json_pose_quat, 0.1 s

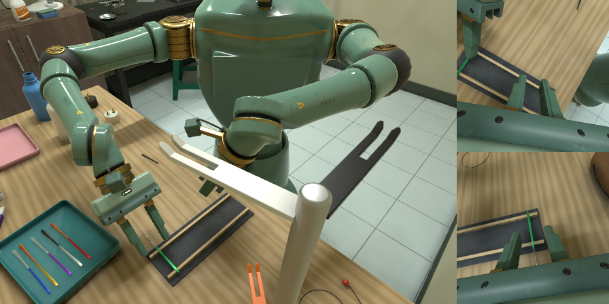R 686 -212 51, 46 50 -73, 73 -68 0, 38. L 576 -115 93, -18 -41 -89, -92 40 0, 22. Camera 984 -57 534, -76 -3 -65, -4 100 0
{"right": {"position": [0.686, -0.212, 0.051], "rotation": [0.145, -0.853, -0.374, -0.336], "gripper": 0.038}, "left": {"position": [0.576, -0.115, 0.093], "rotation": [0.191, 0.533, -0.814, 0.127], "gripper": 0.022}}

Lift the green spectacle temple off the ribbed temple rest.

{"right": {"position": [0.687, -0.203, 0.051], "rotation": [0.150, -0.849, -0.370, -0.348]}}
